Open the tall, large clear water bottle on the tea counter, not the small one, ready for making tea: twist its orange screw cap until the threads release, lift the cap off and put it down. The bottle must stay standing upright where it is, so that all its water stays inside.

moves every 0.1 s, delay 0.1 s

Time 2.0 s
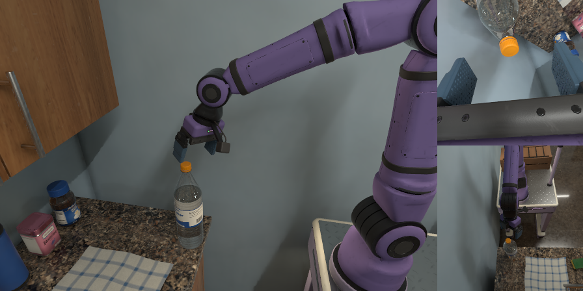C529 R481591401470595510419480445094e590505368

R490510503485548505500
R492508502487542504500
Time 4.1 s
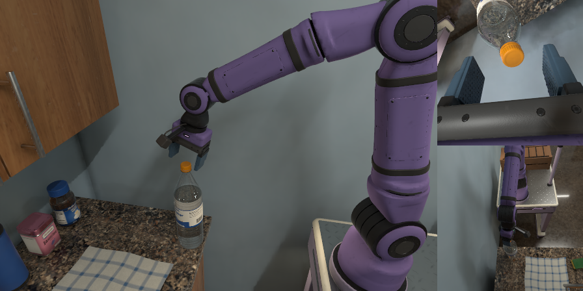C529 R475598405480598507417479552062e574508367

R501513505494533489500
R501509501497524493500
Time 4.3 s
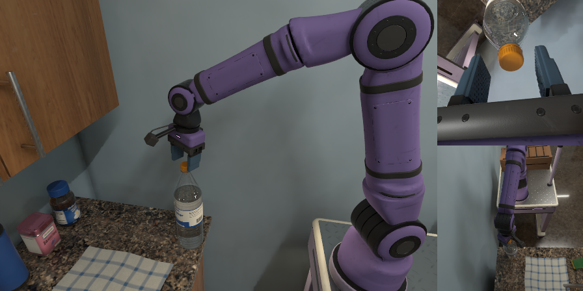C529 R475602407492600503434493574056e566511366

R501506500499515496500
hold
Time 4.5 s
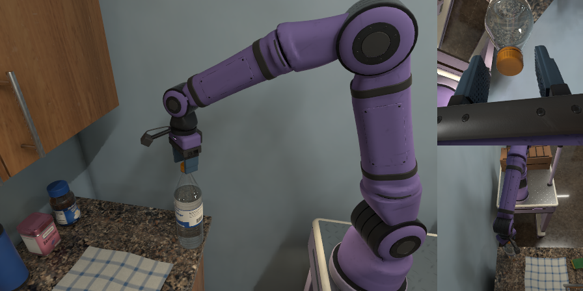C529 R475604407499600501449499586056e561512365

R501499500500502500500
hold
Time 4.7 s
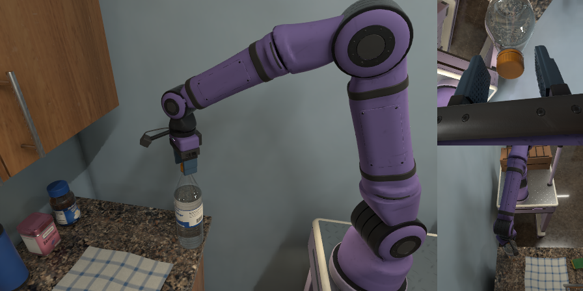C529 R475605407500600500454500589056e560513365

hold
R501499499500499500460
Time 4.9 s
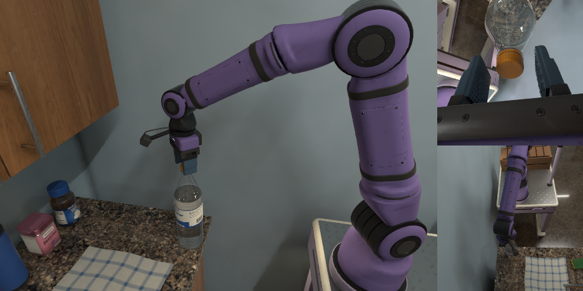C529 R475605407500600500455500589056e560513365

R501499499500499500460
R501499500500500500460
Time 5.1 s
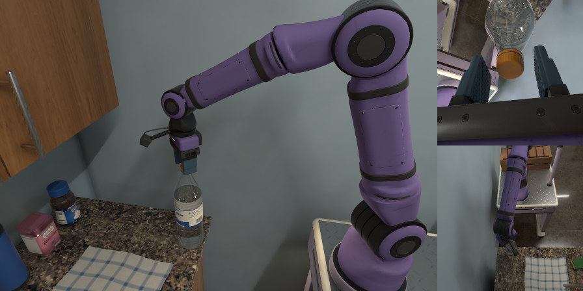C529 R475605407500600500454500589043e560513365

R502499500500500500490
R502500500500500500490
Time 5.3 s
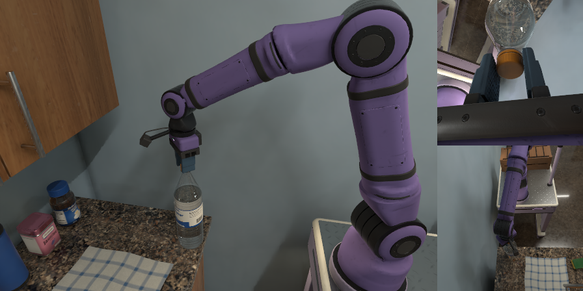C529 R475605407500600500454500589030e560513365

R501503499500500500490
R501507499
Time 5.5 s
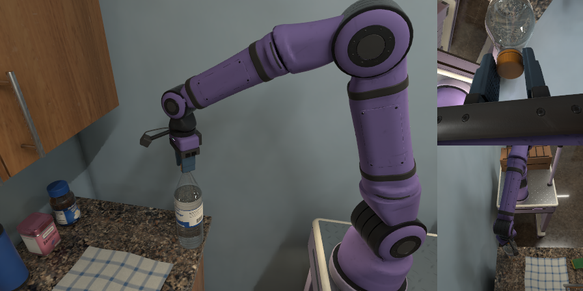C529 R475605407500600500454500589030e560513365

R502510500500499500500
R502512500500497500500
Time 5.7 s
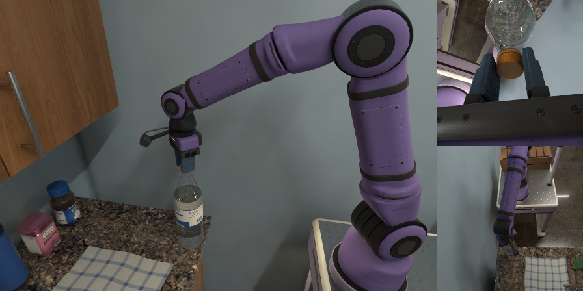C529 R475605407500600500454500589030e560513365

R502512499500489500500
R502512499500479500500
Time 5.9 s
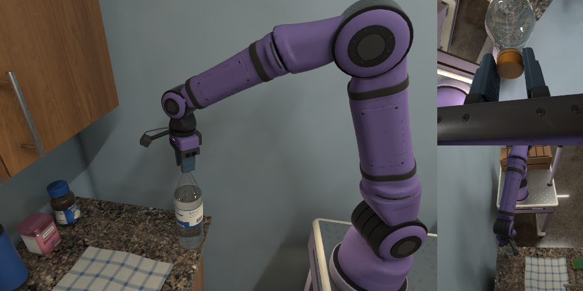C529 R475605407500600500453500588030e560513365

R501512500500467500500
R501512500500458499500
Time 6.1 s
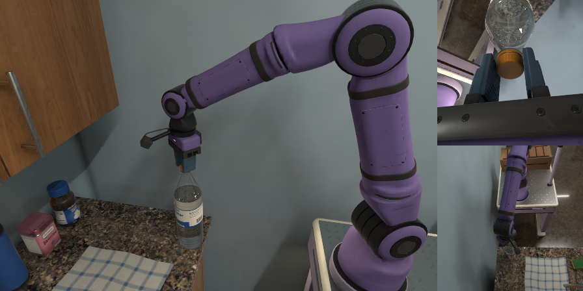C529 R475605407499600500441500581030e560512366

R502512500499451499500
R502512500499445500500
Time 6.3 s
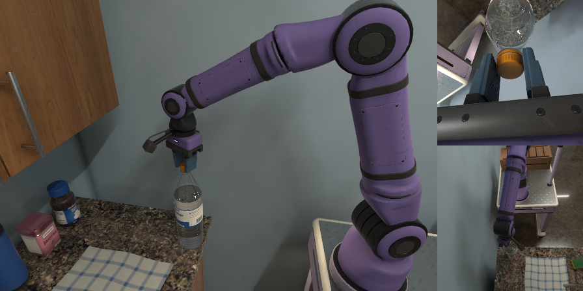C529 R475605407500600500420500560030e561512367

R501512500500444500500
R501511500500443499500
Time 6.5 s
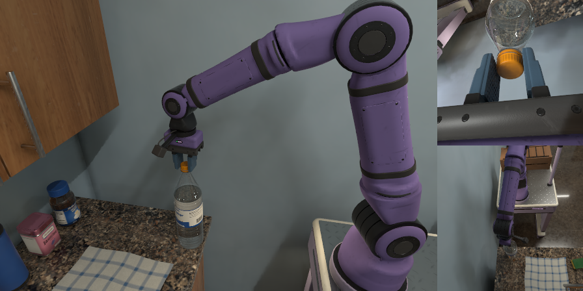C529 R475605407499600500403499523030e562512369

R501511500499443499500
R501510500499443499500
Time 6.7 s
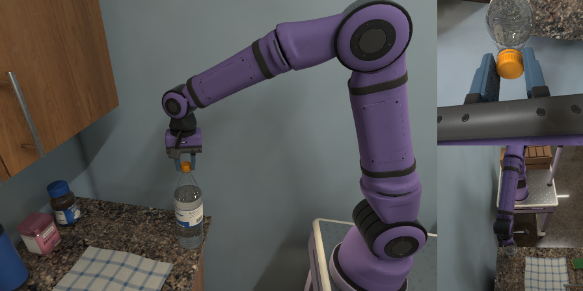C529 R475605407499600500402499482030e562512370

R501509500500443499500
R501508500500443499500
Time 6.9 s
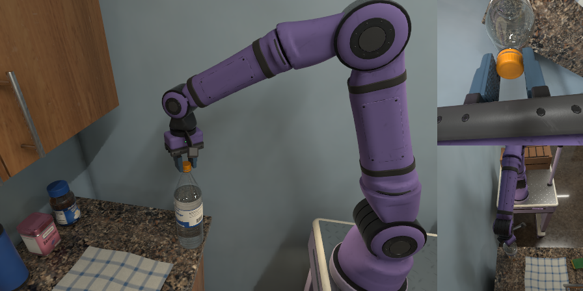C529 R475605407499600500418499443030e563512372

R501507500500443499500
R501506500500443499500
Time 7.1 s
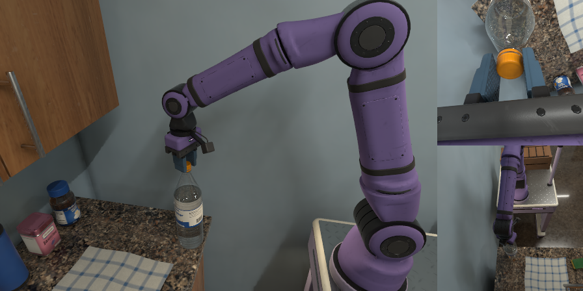C529 R475605407500600500449500414030e563512374

R501505499500443499500
R501505499500443499500
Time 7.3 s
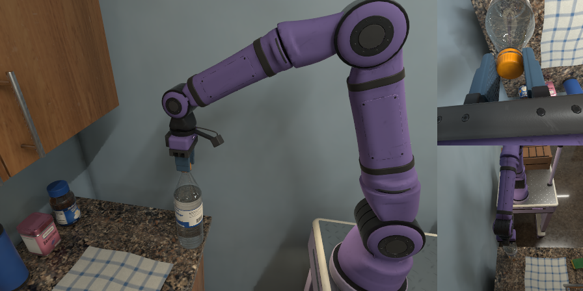C529 R475605407500600500489500401030e564512375

R501505500500443500500
R501504500500442500500
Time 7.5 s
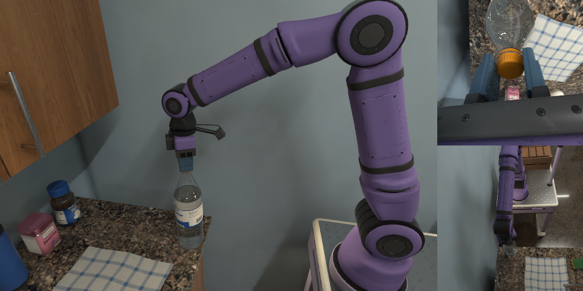C529 R475605407500600500530500405030e564512377

R501504499500443500500
R501504499500444500500
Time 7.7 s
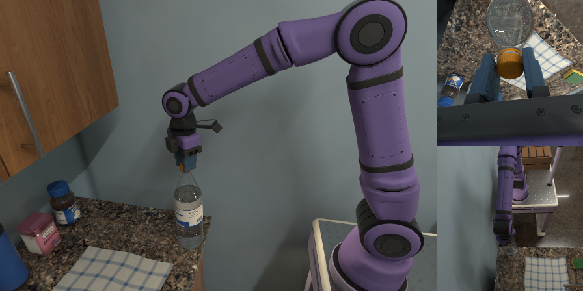C529 R475605407500600500568500426030e565512378

R501503499500443500500
R501503499500443500500
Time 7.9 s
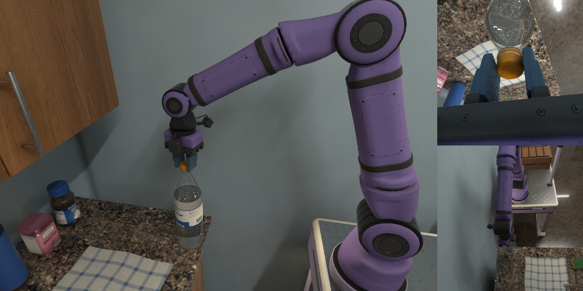C529 R475604407500600500592500460030e565512380

R501502499500443500500
R501502499500444500500
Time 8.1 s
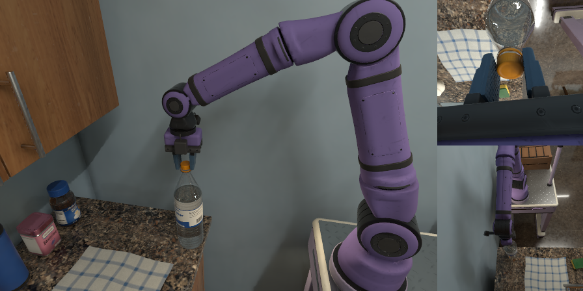C529 R475604407500600500600500501030e566512381

R501501499500449500500
R501499499500458500500
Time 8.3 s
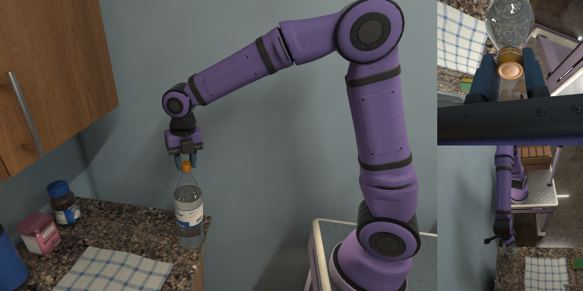C529 R475604407500600500591500542030e566512382

R502497499500468500500
R502496499500478500500
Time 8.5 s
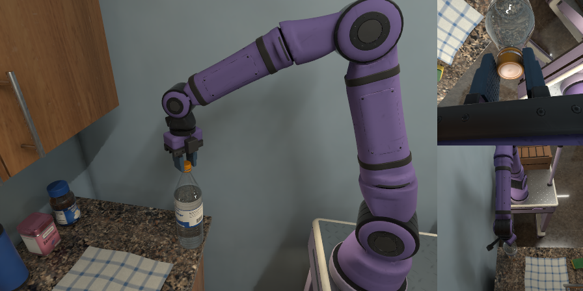C529 R475604407500600500573500568030e567512384

R501496500500489500500
hold
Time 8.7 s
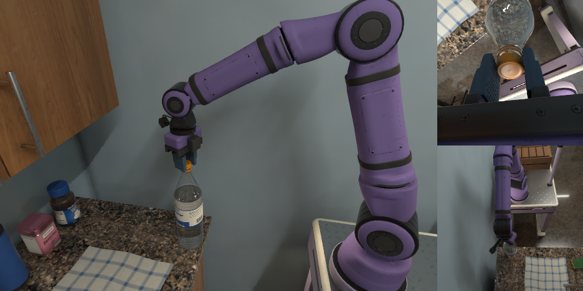C529 R475604407500600500560500580030e567512384

R501499499500499500500
hold
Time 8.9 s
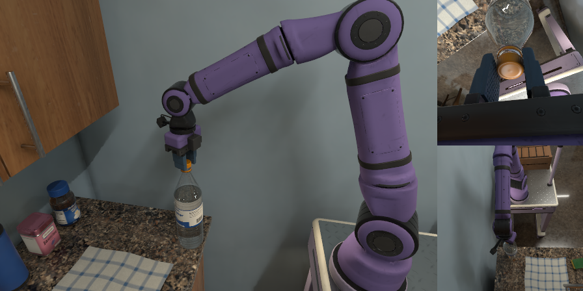C529 R475603407500600500557500582030e567512384

hold
R501493498
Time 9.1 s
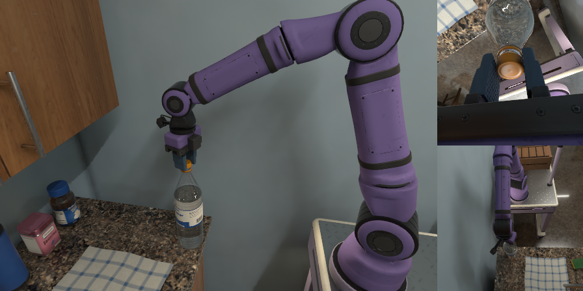C529 R475603407500600500557500582030e567512384

R500487494500500502500
R497481478502500509500
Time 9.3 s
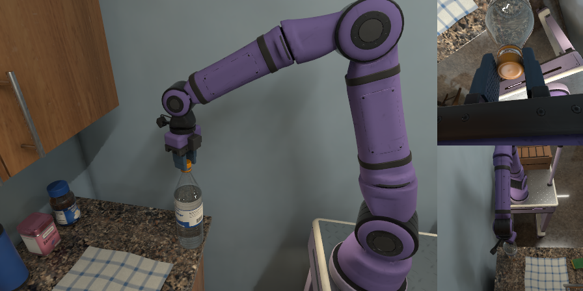C529 R475603407500600500557500582030e568512384

R493481461503500516500
R490497449503500521500
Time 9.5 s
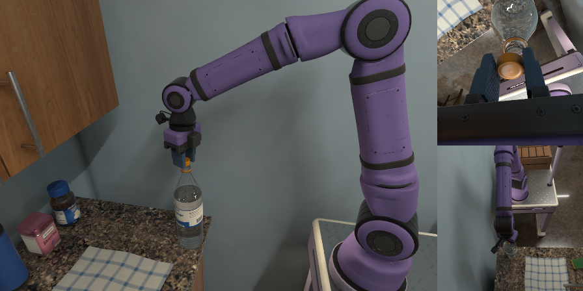C529 R474599403495600501557502582030e571510381

R489521446501500521500
R492540451499500514500
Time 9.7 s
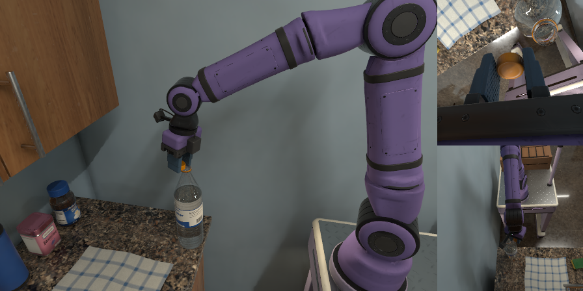C529 R471598393480598504556508582030e576508376

R495551460498500506500
R497560470
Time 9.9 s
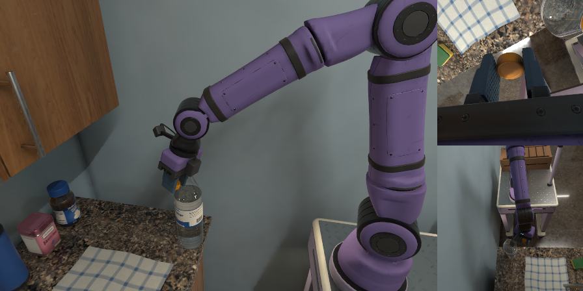C529 R469606382469595504555514582030e575508374

R499563478498499499500
R502565485498499494500e452519502
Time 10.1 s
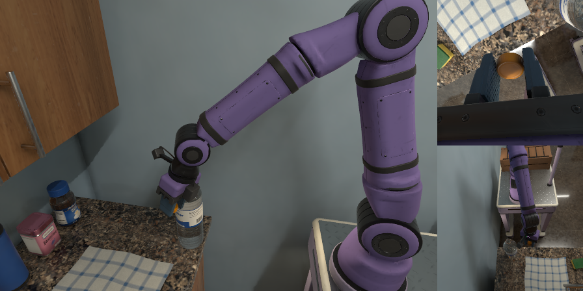C529 R467619375468595503555516582030e567510375

R503567490499500489500e445524502
R504566494500500485500e442530505
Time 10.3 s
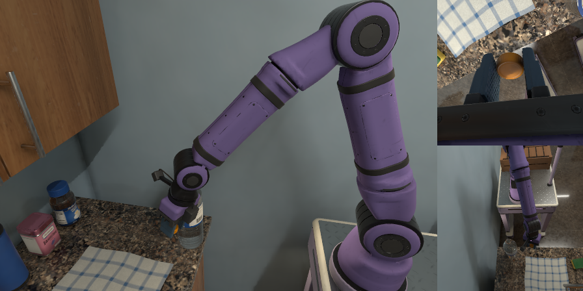C529 R467634372471596501555515582030e557514376

R505565497500500483500e442535506
R504565498500500485500
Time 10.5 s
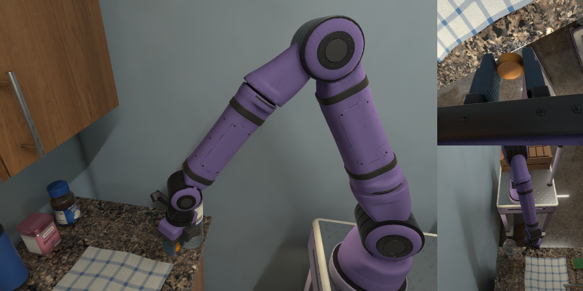C529 R468649370482598501556510582030e544521377

R503561500500500489500
R503548500500500494500
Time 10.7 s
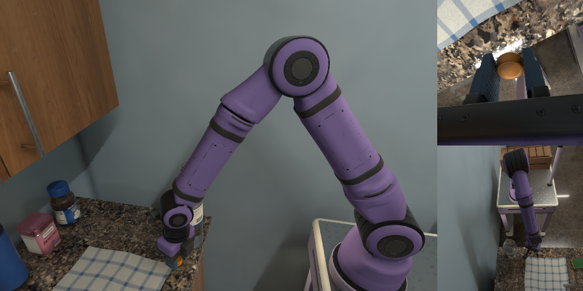C529 R468663370494600500557503582030e532529379

R502532500
R501516500500500500500
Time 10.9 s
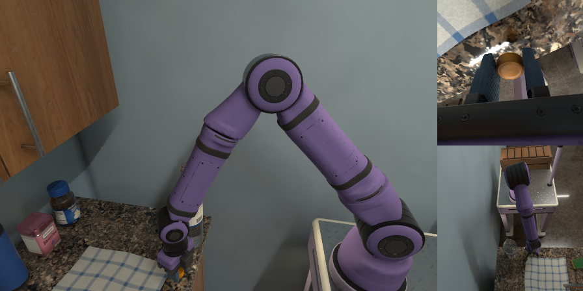C529 R469675370500600500557500582030e523537380

R501509500
R501505500
